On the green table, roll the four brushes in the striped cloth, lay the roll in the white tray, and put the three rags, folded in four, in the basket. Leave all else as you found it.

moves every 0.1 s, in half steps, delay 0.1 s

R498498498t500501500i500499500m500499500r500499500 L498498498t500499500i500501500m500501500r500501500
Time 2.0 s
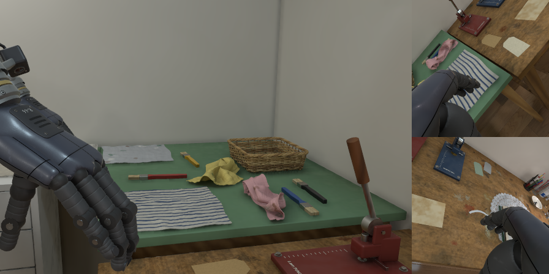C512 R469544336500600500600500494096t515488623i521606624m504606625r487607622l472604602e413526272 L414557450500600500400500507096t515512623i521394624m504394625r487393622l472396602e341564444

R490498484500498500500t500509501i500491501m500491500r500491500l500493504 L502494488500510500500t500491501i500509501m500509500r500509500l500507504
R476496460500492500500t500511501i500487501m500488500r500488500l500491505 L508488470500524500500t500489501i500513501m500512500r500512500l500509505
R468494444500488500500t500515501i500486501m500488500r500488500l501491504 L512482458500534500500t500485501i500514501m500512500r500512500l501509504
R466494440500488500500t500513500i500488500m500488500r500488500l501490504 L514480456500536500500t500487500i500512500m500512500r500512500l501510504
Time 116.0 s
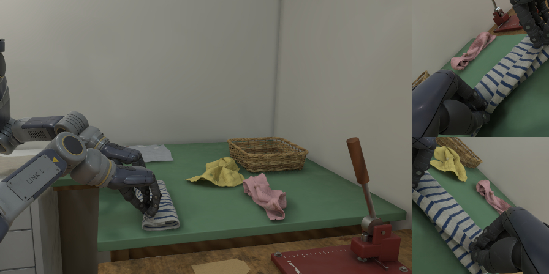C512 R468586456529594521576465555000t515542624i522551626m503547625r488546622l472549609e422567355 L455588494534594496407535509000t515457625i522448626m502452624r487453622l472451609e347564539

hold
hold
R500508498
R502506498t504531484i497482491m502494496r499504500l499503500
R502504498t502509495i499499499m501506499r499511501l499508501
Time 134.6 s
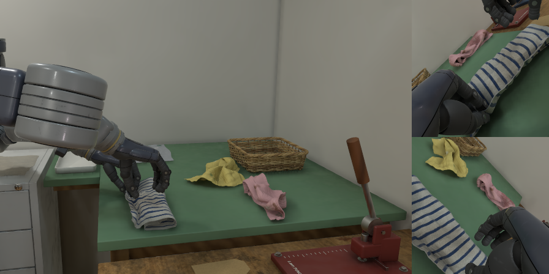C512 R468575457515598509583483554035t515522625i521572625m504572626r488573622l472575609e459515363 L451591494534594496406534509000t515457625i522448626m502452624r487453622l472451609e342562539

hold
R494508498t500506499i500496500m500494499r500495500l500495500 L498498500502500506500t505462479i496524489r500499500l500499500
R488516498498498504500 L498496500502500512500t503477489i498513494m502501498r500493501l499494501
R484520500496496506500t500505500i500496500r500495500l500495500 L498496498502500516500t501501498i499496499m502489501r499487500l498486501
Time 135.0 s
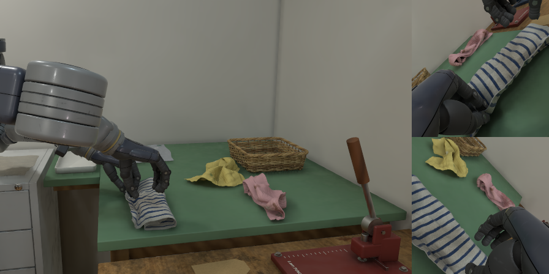C512 R467576457514599509583483554030t515524624i521570625m504569625r488570622l472572609e459516363 L451591494531595497405531510000t515457625i522448626m502452624r487453622l472451609e345562540

R486520500496496504500t500501500i500499500m499500500 L498498496502500516500t500515500i499488500m501483501r500486500l499484500
R486518498496498504500t500506499i500497500m500499500 L496498498502500514500t500519500i499484500m501483501r501489499l501487499
R486518498498498506500t500502499i500499500m500500501 L496496498502500514500i499488499r501488499l502494499
R486518498498498504500t500508498i500496499m500498499 L498496496502500512500t500506500i499495499m500496500r501493500l501496500
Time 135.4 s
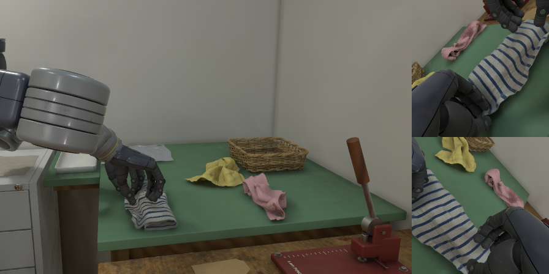C512 R465580457511599507582488556024t516528624i521568625m504567625r488567622l472569609e459517364 L450590494521598498403521510015t515467624i522437626m504437625r487439622l471435610e350562542

R490516496498498502500t499497501i500499500m500500501e500504504 L498500496502500508500i499500499r500497501
R492514498m500501500e502500502 L496500498502500506500i500501500m500501500
R492514498498500502500i500501501m500501501 L496500498502500506500t500499500
R490516498 L498498498500502506500
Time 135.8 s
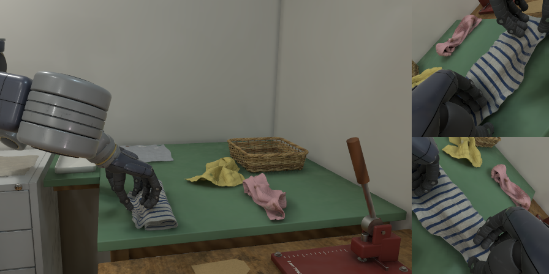C512 R462584457508599506581490557021t515529624i521565625m504566626r488567622l472569609e459518365 L449590494514599499401514510025t515473624i521433625m504433625r488433622l472431610e355562543

R490516496 L498500498500500508500i500501500
R490514496500500502500 L496500498502500508500
R492514496 L496500496502500506500
R492512498498500502500 L496500498500500504500
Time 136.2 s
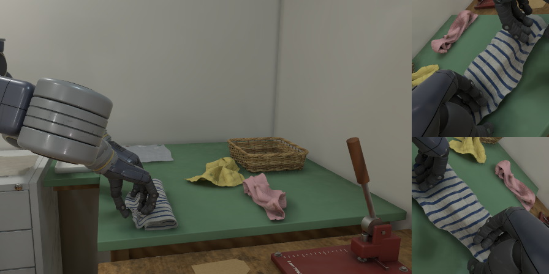C512 R461587456507600505582492557024t515528624i521566626m504567626r488567622l472569609e459521365 L449590493508600499401508510024t515473624i521434625m504434625r488433622l472431610e358561544

R490510498 L496500498
R490510498498500502500 L496500498500500502500
R490510496m500500499 L496500496
R488506496 L492500496500500502500
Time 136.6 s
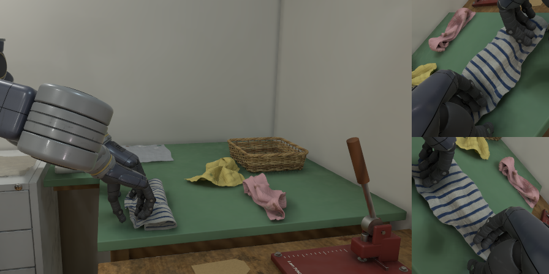C512 R459590456505600503582494557024t515528624i521566626m504567626r488567622l472569609e459523366 L448591493506600499401506510024t515473624i521434625m504434625r488433622l472431610e360561544

R486500496 L486498494
R484498496 L482498494
R484500496 L484498496
R484500496e502498504 L484500496
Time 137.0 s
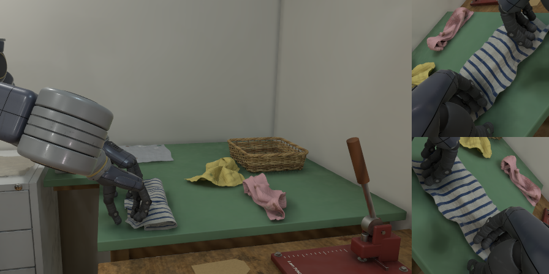C512 R456590455505600503582494557024t515527624i521566626m504566625r488567622l472569609e459524366 L446591492505600499401505510024t515473624i521434625m504434625r488433622l472431610e358561544

R484500496 L484500496
R484500496 L484500496
R484500496 L484498496
R484500494 L484498496
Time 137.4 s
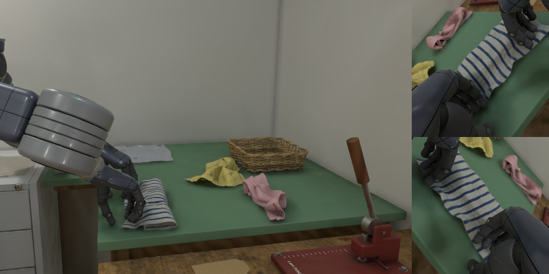C512 R453591454505600503582494557024t515527624i521566626m504567625r488567622l472569609e459524366 L443591491505600499401505510024t515473624i521434625m504434625r488433622l472431610e355561544

R484498494500500502500t500496500i500504500m500504501r500504500l501504500 L486498496t500505500i500495500m500495500r500495500l500495500
R492488494t500492500i500508500m500508501r500508500l501508500 L492488496500498500500t500513500i500487500m500487500r500489500l500487500
R500476494500498500500 L498478498500496502500t500517500i500483500m500484500r500483500l501486500
R502472492498496500500m500504500l500504500 L500474498502496502500m500487500r500488500
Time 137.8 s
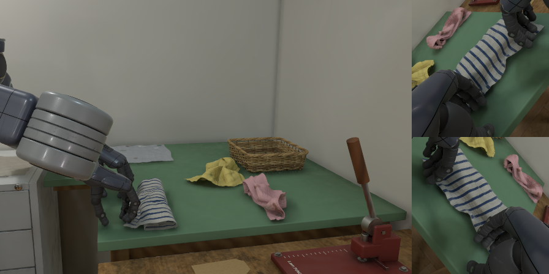C512 R450590453504600503582495557031t514524625i521570626m504570626r488571622l473573609e459524366 L440590491505600499401505510034t515477624i521429625m504429625r488428622l472426610e354561544

R502472492498496502500e502468490 L500472498502496502500r500493499l500494499
R502472492 L500472498500496502500l500496499
R500474494500498502500 L500474498500496500500
R500484496500498500500 L500484498r500499500
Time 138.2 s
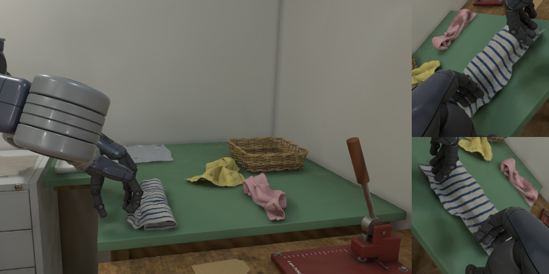C512 R451584452504600502580496559039t514520624i521574626m504574626r488575622l473577609e459519363 L441584491504600500400504507059t515490624i521416625m504416625r488416621l473415609e359561543

hold
R498498498
hold
hold
Re492530492
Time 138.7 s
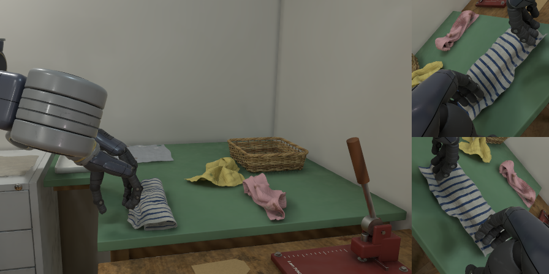C512 R451582451503600502580496560039t514520624i521574626m504574626r488575622l473577609e459517362 L441582490504600500400504506059t515491624i521416625m504416625r488415621l473413609e361561543

Re482562484
Re474578482
Re470578486
Re468576492
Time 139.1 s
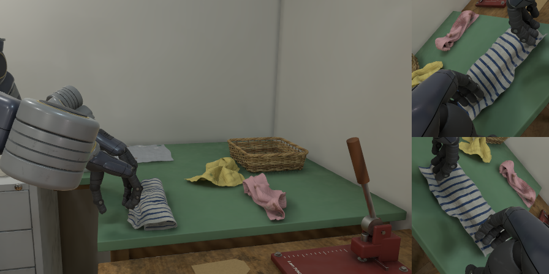C512 R451582451503600502580496560039t514520624i521574626m504574626r488575622l473577609e454532359 L441582490504600500400504506059t515491624i521416625m504416625r488415621l473413609e361561543

Re464576496
Re460574500
Re458570504
Re456568508
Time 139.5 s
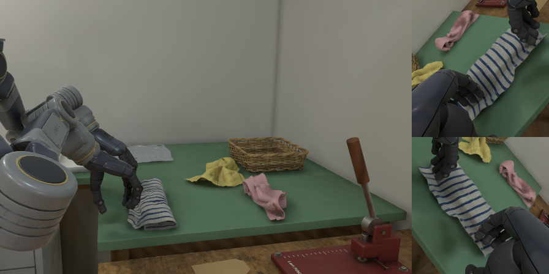C512 R451582451503600502580496560039t514520624i521574626m504574626r488575622l473577609e447544358 L441582490504600500400504506059t515491624i521416625m504416625r488415621l473413609e361562543

R500498496500498500500e454560506 L500498500500498502500t500504500i500496500m500496500r500496500l500496500
R508486480502492498500e462526478 L512488498500492504500t500512500i500488500m500488500r500488500l500492498
R518474462504484496500 L524478494500488508500t500516500i500487500m500484500r500487500l500490497
R524470454504480496500 L532474492500486510500t500512500i500490500m500488500r500489500l499491496
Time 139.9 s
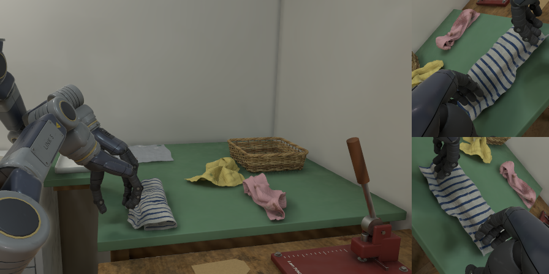C512 R452581450504600503578495562039t514520624i521574626m504574626r488575622l473577609e438556357 L442581491503600500400503503068t515495624i521412625m504411625r488411622l473408608e364562543

R524470452504480496500 L532472492500484508500i500494500r500494500l499493497
R524468454504480494500 L530472494500484508500l499496498
R524470456504480494500 L532474492500486510500
R530484460506478496500 L542486478500486514500
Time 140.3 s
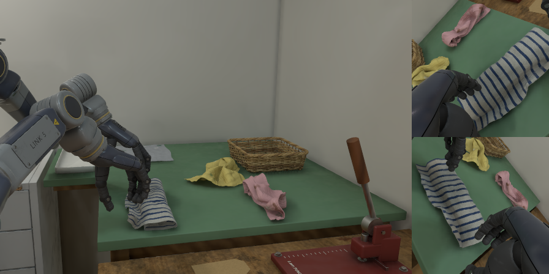C512 R458574440507600506568491573039t514520624i521574626m504574626r488575622l473577609e432549342 L449575489495600499400495492092t515507624i521400625m504400625r488399622l472401605e381560541

R540498464508478496500 L552498466498488516500
R546504466508478496500 L556502458496488518500l500498499
R546502466508476494500 L556502458496488520500
R546502466508476494500 L554504458496488518500e572466460
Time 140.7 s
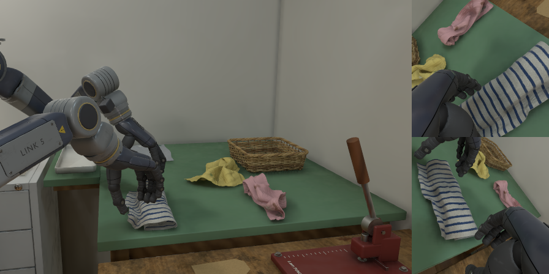C512 R467573432508599513555485582039t514520624i521574626m504574626r488575622l473577609e424544332 L459574483483599496403483482092t515507624i521400625m504400625r487399622l472401605e399554536

R542502470506480494500e490480484 L550502462498488516500
R524500482504488496500e498488494 L530500476498492510500
hold
hold
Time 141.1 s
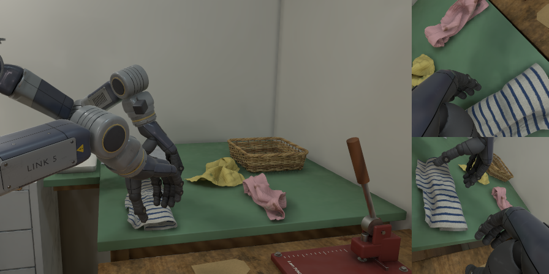C512 R476573426509598519542479588039t514520624i521574626m504574626r488575622l473577609e421540328 L470574475471595492408470475092t515507624i521400625m504400625r488399622l472400605e413548528

hold
hold
R498500500
L500500502
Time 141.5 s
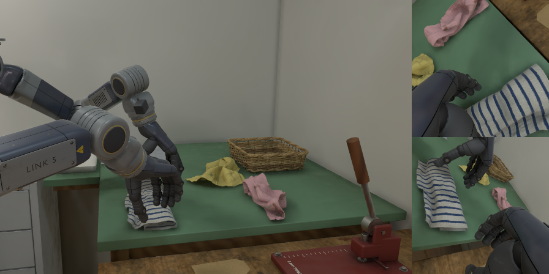C512 R476573426509598519542479588039t514520624i521574626m504574626r488575622l473577609e421540328 L469574475472596492408471475092t515507624i521400625m504400625r488399622l472400605e412548528

L500500504
L498500504
hold
hold
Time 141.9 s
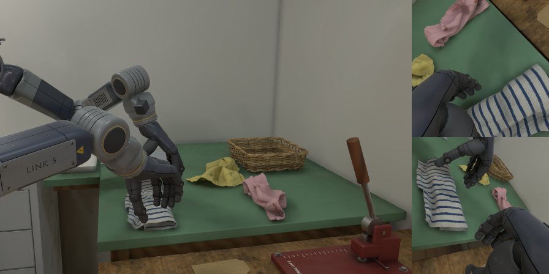C512 R476573426509598519542479588039t514520624i521574626m504574626r488575622l473577609e420540328 L470574475472596492408471475092t515507624i521400625m504400625r488399622l472400605e412548528

L498514500
L498530500
L498536500
L498534502
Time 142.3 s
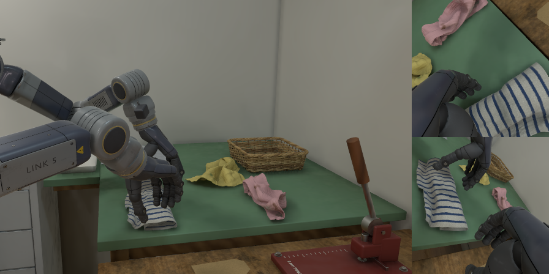C512 R476573426509598519542479588039t514520624i521574626m504574626r488575622l473577609e421540328 L470579475472596492408471475092t515507624i521400625m504400625r488399622l472400605e410551528

L498530502
L498524500
L498522500
L498520500
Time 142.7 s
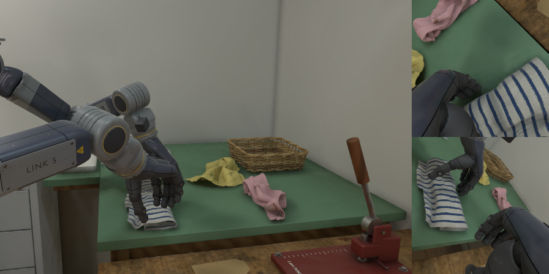C512 R476573426509598519542479588039t514520624i521574626m504574626r488575622l473577609e421540328 L470584475472596492408471475092t515507624i521400625m504400625r488399622l472400605e409553527

L496512500
hold
hold
Lt500496500i500505500m500504500r500504500l500503502
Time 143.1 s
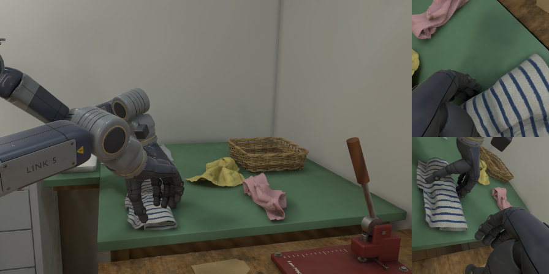C512 R476573426509598519542479588039t514520624i521574626m504574626r488575622l473577609e421540328 L469588475472596492408471475092t515507624i521400625m504400625r488399622l472400605e407554527

L500500502t500488500i500512500m500512500r500512500l500510504
Lt500488500i500512500m500512500r500512500
Lt500489500i500511500m500512500r500512500l500507503
Lt500489500i500512500m500512500r500512500l500511501
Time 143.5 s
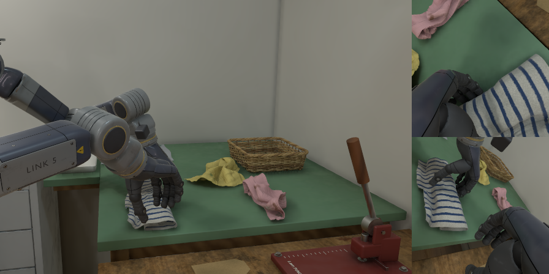C512 R476573426509598519542479588039t514520624i521574626m504574626r488575622l473577609e421540328 L470588475472596492408471475069t515495625i521412625m504411625r488411622l472409608e407554527

Lt500489500i500512500m500512500r500512500l500514501
Lt500490500i500512500m500512500r500512500
Lt500491500i500505500m500505500r500505500l500502499
Lt500498500i500504500m500504500r500504500l500503500
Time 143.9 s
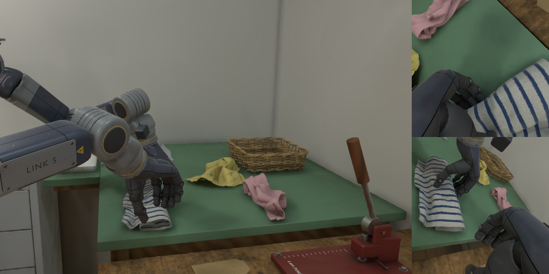C512 R476573426509598519542479588039t514520624i521574626m504574626r488575622l473577609e421540328 L470588475472596492408471475042t515483625i521426626m504426625r488425622l472423609e407554527

Lt500497500
Lt500497499i500503499r500506500l500506500
Lt501486497i500508498m500504499r500507500l500506500
Lt502476494i500513497m500507498l500506500
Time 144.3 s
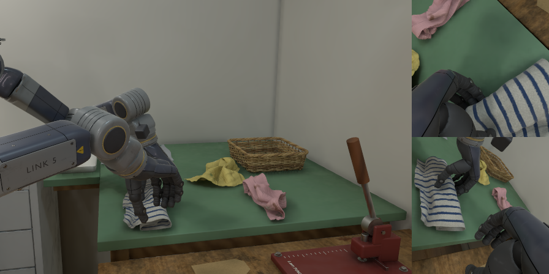C512 R476573426509598519542479588039t514520624i521574626m504574626r488575622l473577609e421540328 L470588475472596492408471475036t515480624i521429625m504428625r487428622l472428609e407554527

Lt502475494i500512498r500505499
L496502500t501482496m500505499r500506499l500503500
Lt501492499i499506499r500506499l500503500
Lt500499500m500503500r500507500l500504500
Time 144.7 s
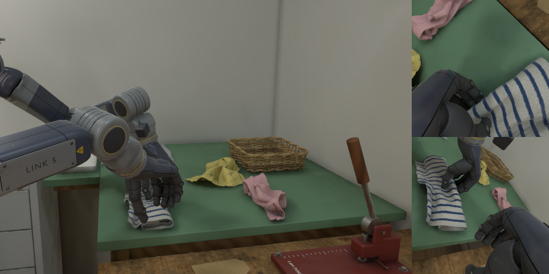C512 R476573426509598519542479588039t514520624i521574626m504574626r488575622l473577609e421540328 L470587476472596492408471475017t515466622i521435624m504433624r487432622l472432610e408554527

L496508500t500501501i500503500l500504500
Lt500502501i500502501m500501501
L494510498t501502501i500500501r500504499
Lr500504499l501502500
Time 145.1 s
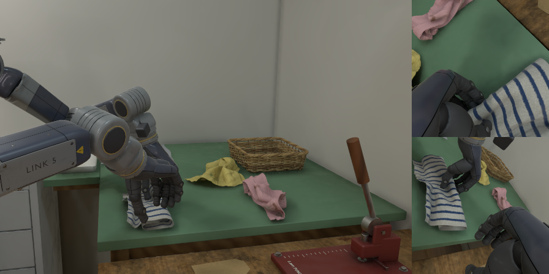C512 R476573426509598519542479588039t514520624i521574626m504574626r488575622l473577609e421540328 L470587476472596492408471475019t515470623i521436625m504435625r487436622l472436610e408554527

Lt501501501i500501500m500501500r500504499
L494510500t501501501
hold
L494512500l500501500
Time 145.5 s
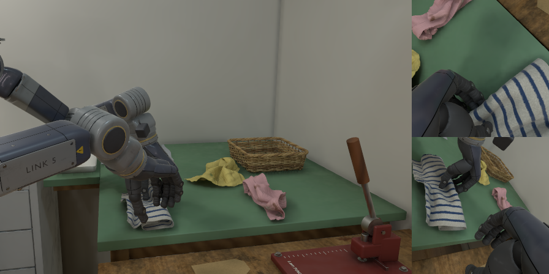C512 R476573426509598519542479588039t514520624i521574626m504574626r488575622l473577609e421540328 L470587475472596492408471475020t515472624i521437625m504436625r487440622l473438610e408554527

Lr501502500
hold
L494514500
hold
L494514500
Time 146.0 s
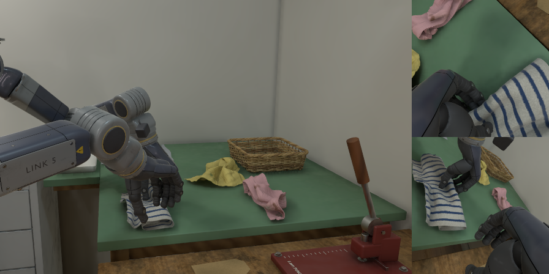C512 R476573426509598519542479588039t514520624i521574626m504574626r488575622l473577609e421540328 L470587475472596492408471475020t514472624i521437625m504436625r488441622l473439609e408554527

hold
hold
Lt501500500i500499500
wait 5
Lt501495500i500503500m500502500
Lt502488497i500506498m500503499
Lt502480495i500510497m500505499
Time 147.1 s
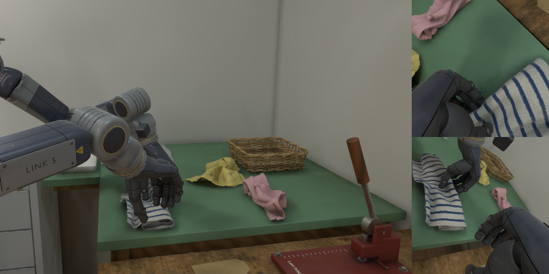C512 R476573426509598519542479588039t514520624i521574626m504574626r488575622l473577609e421540328 L470587476472596492408471475021t514473624i521437625m504436625r488441622l473439609e408554527

Lt503479494i500509497m500505499l500501500
L496510500502500498500m500503499
L496504500502500496500t503480494i500508497m500504498r500503499l500502500
L494496500502500494500i499509497r500504499
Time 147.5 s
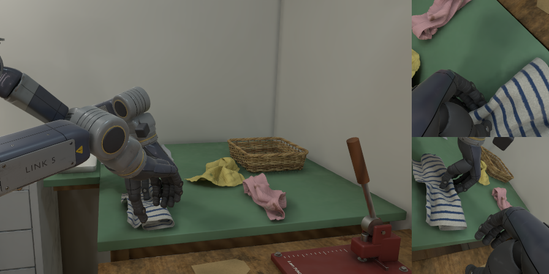C512 R475573426509598519542479588039t514520624i521574626m504574626r488575622l473577609e421540328 L470587475472596492408471475013t514468623i521441624m504439625r488440622l473440609e408554527

L494492500502500494500m500504499
L494486500502500494500m500503500r500503500l500502500
L496482500502500492500i500507498
L498480500500500492500t501490497i500508498m500503499r500502500e502490508
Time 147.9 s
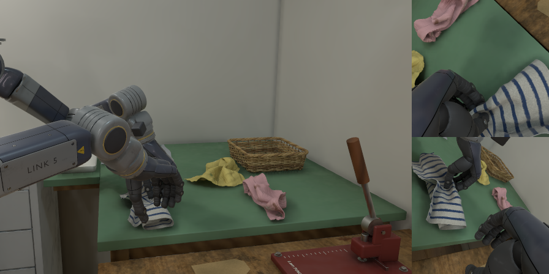C512 R476573426509598519542479588039t514520624i521574626m504574626r488575622l473577609e421540328 L469585475475597494407474475000t516458621i520443624m504442624r488443622l473442610e407554528

L498480500500500494500m500504499r500502500l500502500
L498484502502500496500t501489496i500509497r500502500
Lt501488496i500510497m501505499r500503500l500502500
Ll500502500
